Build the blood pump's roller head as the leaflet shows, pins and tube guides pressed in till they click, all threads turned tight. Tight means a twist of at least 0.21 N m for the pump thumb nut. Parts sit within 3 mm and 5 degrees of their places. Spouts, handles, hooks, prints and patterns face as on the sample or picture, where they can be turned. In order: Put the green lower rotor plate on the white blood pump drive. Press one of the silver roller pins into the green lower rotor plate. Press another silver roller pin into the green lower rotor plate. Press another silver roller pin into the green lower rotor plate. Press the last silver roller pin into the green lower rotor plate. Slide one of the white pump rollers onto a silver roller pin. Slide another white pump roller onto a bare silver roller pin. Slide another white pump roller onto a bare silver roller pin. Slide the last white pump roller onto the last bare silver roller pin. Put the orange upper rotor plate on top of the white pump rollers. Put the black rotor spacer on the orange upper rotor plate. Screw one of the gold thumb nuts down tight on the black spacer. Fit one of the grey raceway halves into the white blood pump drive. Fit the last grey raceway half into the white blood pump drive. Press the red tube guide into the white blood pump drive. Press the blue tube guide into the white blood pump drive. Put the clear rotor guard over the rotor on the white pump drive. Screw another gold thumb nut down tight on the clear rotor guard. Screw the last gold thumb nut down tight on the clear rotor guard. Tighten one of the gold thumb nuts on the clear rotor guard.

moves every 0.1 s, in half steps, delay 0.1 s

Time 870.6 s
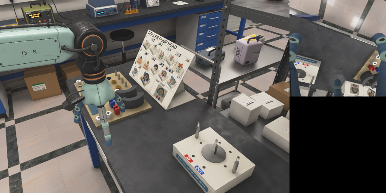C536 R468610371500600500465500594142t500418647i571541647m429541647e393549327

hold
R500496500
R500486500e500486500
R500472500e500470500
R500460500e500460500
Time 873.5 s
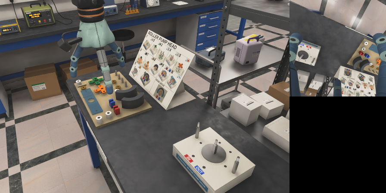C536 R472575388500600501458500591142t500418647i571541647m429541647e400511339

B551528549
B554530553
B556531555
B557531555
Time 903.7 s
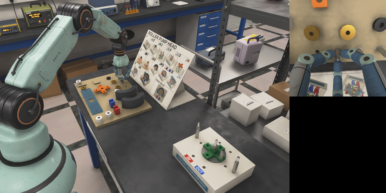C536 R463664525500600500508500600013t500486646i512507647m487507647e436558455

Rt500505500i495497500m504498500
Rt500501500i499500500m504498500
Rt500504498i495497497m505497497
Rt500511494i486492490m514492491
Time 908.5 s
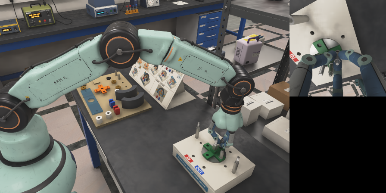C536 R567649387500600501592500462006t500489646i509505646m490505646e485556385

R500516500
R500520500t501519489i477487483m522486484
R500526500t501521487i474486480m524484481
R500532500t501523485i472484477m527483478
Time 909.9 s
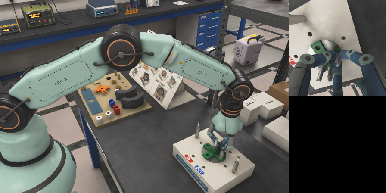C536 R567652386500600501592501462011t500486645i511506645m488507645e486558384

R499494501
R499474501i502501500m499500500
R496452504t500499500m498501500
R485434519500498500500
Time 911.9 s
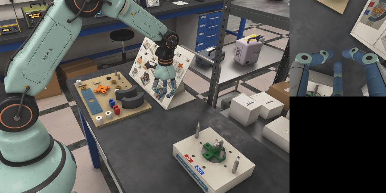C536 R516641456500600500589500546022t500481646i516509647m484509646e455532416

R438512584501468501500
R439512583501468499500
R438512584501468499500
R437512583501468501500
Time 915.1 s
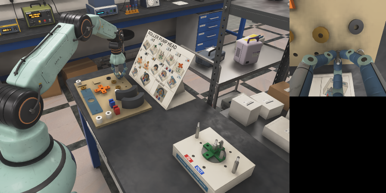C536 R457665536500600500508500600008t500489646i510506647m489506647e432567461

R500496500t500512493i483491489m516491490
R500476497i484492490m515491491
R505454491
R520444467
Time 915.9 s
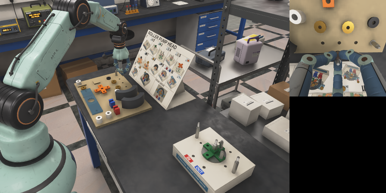C536 R467650519500600501501499600006t500490646i510505646m490506646e436548448

R555480412499480501500t500514492i481490487m518489488
R555484412499480499500t500516491i479489485m520488486
R555486412499480499500t500514492i481490487m518489488
R556490410497480500500t500512493i483491489m516490489
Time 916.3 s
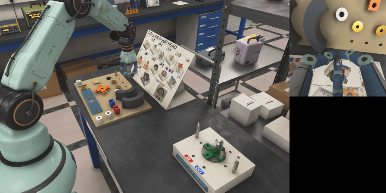C536 R479646500500600501485499599006t500490646i510505646m490506646e441537437

R555492412499482501500m516491490
R557492409500482500500t500511494i484492490m515491490
R556492410499482499500t500512494i483491490m516490490
R553492410499480499500i484492490m515491490
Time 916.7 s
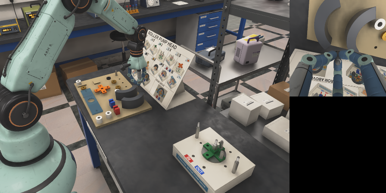C536 R491645480500600501472499596006t500490646i510505646m490506646e445532426

R555492409499480499500t500513493i482491488m517490489
R555492412497482500500i483491489m516490489
R555492412497482500500t500511494i484492490m515491491
R556492410500480500500t500513493i482491489m517490489
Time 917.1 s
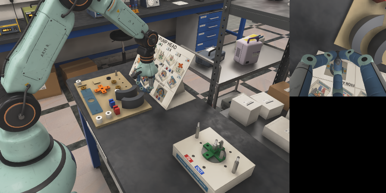C536 R503643460500600500458500591006t500490646i510505646m490506646e449528417

R555492412500480500500i483491489m516490489
R556492407499480499500t500512494i484492490m515491490
R556494410499480499500i483491489
R555492412499482499500t500514492i481490487m518489488
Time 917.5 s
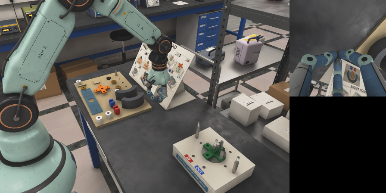C536 R515641440500600501444499583006t500489646i510505646m490506646e454527408

R556492407497482500500t500513493i483491489m516490489
R555494412499480501500t500514492i481490487m518489488
R556494410500480500500t500512493i483492489m516490489
R556492410499480499500t500511494i484492490m514491491
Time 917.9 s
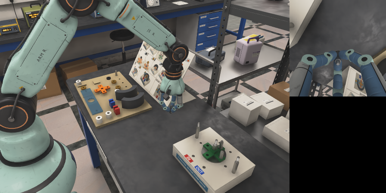C536 R527640420499600501433499574006t500490646i510505646m490506646e459528400

R557492409499480499500t500512494i483492490m516490490
R555492409499482499500i484492490m515491490
R555492409499482499500
R555496409500480500500i483492489
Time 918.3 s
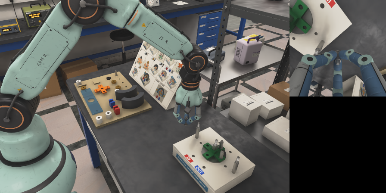C536 R540638400500600500423500563006t500489646i510505646m490506646e466531391

R556502413500480500500i484492490
R553516416499484499500
R545532425499488499500
R529542451i483492489
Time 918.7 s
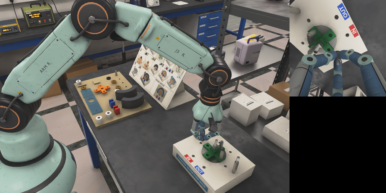C536 R551641382500600500415499553006t500490646i510505646m490506646e474539383

R516544477t500514492i481490488m518489488
R507528493t500513493i483492489m516490489
Rt500512494i484492491m514491491
Ri484492490
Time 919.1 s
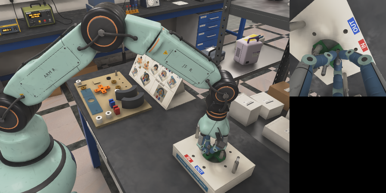C536 R553647378500600500415500553006t500490646i510505646m490506646e477543382

hold
Rt500514492i481491488m517489488
R500504500t500516491i478489485m520488486
R499508499
R499510499
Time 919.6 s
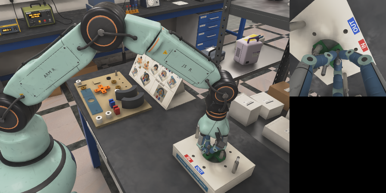C536 R553648378500600500415500553006t500490646i510505646m490506646e478543382

R500512500m520487485
R500516500
R500522500t500517490i477488484m522487484
R500526500t500520488i474486481m524485482
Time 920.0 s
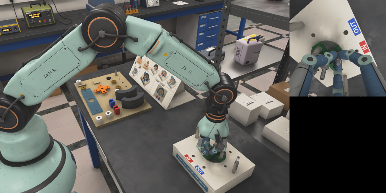C536 R553650378500600500415500553005t500490646i510505646m490506645e478544382

R499528501t500522486i472485478m526484479
R499524501t500523485i471483476m528484477
hold
hold
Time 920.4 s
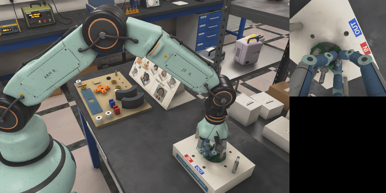C536 R553651378501600500415501553005t500491645i510505645m491506645e479545382

R499516501t500512494i484491490m515491491
R499512501t500499500i499500500m500499500
R499508501t500498500i501501500m498501500
R499504501t500496500i503502500m497502500
R500502500
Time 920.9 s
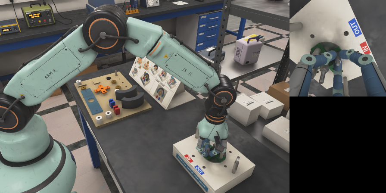C536 R553651378500600500415500553009t500488646i511506646m489507645e478545382

R500496500
R499474501t500499500i501501500
R495450509t500498501i501501501m499500501
R479440535t500497501i502502501m498501501
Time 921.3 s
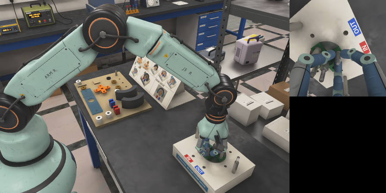C536 R553647378500600500415500553014t500486646i513507646m487508645e476542382

R461444562500504500500
R451462583501512501500i501501500
R447482590501516501500t500498500i502501500m498501500
R443496594500518500500
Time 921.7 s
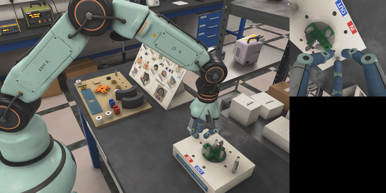C536 R544638393500600500418500558018t500483647i515508647m485509646e467532389

R441502596500520500500
R441506596501520501500t500499500
R443510594500518503500
R444510593501518501500
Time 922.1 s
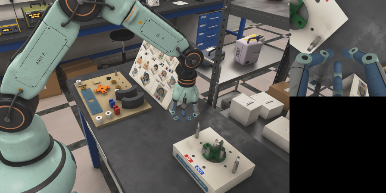C536 R531638414501600500428500569021t500481646i516509647m484509646e460528398

R444510593501518501500
R444510593500518500500
R444510593500518500500
R443510597501520501500
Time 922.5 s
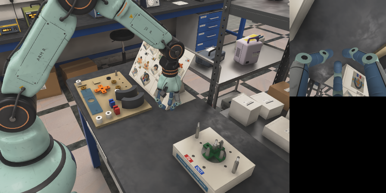C536 R519640434500600500438501578022t500481646i516509647m484509646e454527407

R443510594501520501500
R443510594501518501500
R444510593501518501500
R444510593500518500500
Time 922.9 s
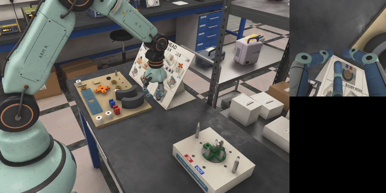C536 R506643456500600500450500587022t500481646i516509647m484509646e450528416

R444510593500518500500
R443510594503520500500
R441510596503520500500
R443510594501518501500
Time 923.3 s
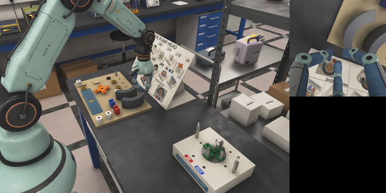C536 R494645476501600500463500593022t500481646i516509647m484509646e445532426

R444512596501518501500
R443512594500518500500
R443510594500520500500
R441510596503520500500
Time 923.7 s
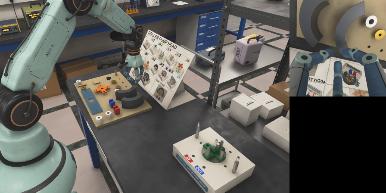C536 R481647497500600499477501597022t500481646i516509647m484509646e441539438

R441510596503518500500
R443510594501518501500
R444512593501518501500
R444512596500520500500
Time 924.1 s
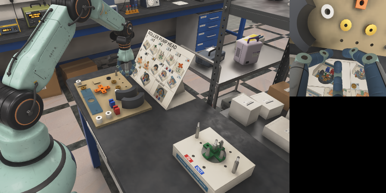C536 R468649518500600500491500600022t500481646i516509647m484509646e436549449

R444512593501518499500
R445516591503518500500
R447520587501516501500
R460524567501510501500
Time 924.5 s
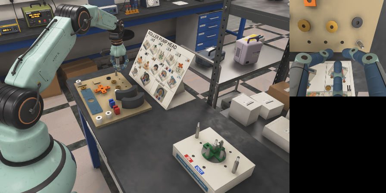C536 R456652538500600499505501600022t500481646i516509647m484509646e430568461

R473524546
R487514526
hold
R501498501501500499500
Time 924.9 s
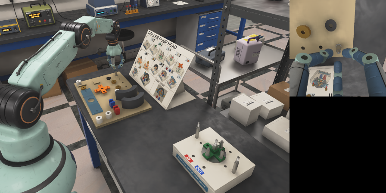C536 R451656547500600500508500600022t500481646i516509647m484509646e428578465

R501500499
hold
hold
R500518500
